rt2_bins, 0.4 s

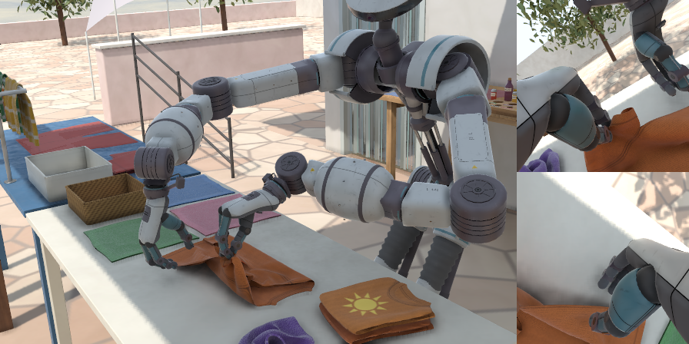R 818 -26 68, -57 -1 -82, 82 2 -57, 44, tips 21 26 154, 30 90 154, 6 91 154. L 753 130 114, 38 1 -93, -93 -2 -38, 0, tips 21 -46 154, 30 -64 155, 6 -61 153. Base. Camera 1385 1366 747, -49 -82 -30, -85 52 -5

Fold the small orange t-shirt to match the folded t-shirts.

0 118 140 112 129 127 142 160 128 128 128 128 128 128 128 128 128 128 128 128 128 128 128 255 128 128 128 128 128 128 128 128 128 128 128 128
